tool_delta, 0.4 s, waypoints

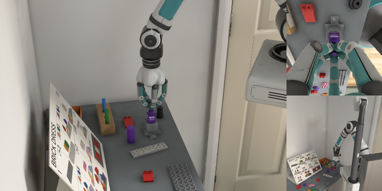R 25 793 1332, 0 100 0, 74 0 -67, 8, tips 0 -12 146, 11 -4 147, 7 10 146, -7 9 147, -11 -4 146. Base. Camera 1669, 0 50 87, 100 0 0

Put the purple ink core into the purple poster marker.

R500500514500500500501t500499500i501500500m500501500r500501500l499500500 B500500500
